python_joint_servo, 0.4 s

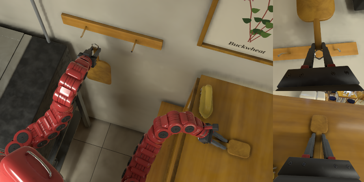R joints 53 24 -24 17 -73 -35 -148, 550 -640 1385, 0 -81 -58, -100 0 0, 23. L joints 21 29 -31 18 -37 -35 12, 783 44 1485, 83 0 -56, 0 100 0, 23. Torso joints 886. Camera 65 -344 2834, 39 10 -92, 29 -96 2
right.servo_j([0.922, 0.421, -0.423, 0.305, -1.280, -0.619, -2.579])
right.gripper.move(0.023)
left.servo_j([0.364, 0.499, -0.535, 0.308, -0.637, -0.610, 0.201])
left.gripper.move(0.023)
torso.move(0.886)

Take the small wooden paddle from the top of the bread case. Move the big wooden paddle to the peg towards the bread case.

right.servo_j([0.922, 0.421, -0.423, 0.305, -1.280, -0.619, -2.580])
right.gripper.move(0.000)
left.servo_j([0.154, 0.538, -0.496, 0.236, -0.671, -0.567, 0.466])
left.gripper.move(0.000)
